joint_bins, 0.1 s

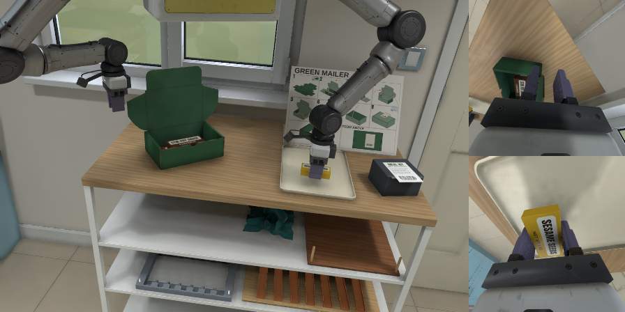R joints -35 60 -66 109 -19 -45 34, -87 -333 52, 0 0 -100, 85 -53 0, 45. L joints 5 49 -53 127 32 -88 -19, 256 225 183, 0 0 -100, 98 17 0, 28. Torso joints 759. Base. Camera -960 308 659, 81 -34 -48, -35 -93 6

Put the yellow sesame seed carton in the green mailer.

134 132 127 141 138 118 116 118 128 128 128 128 128 128 128 76 128 128 128 128
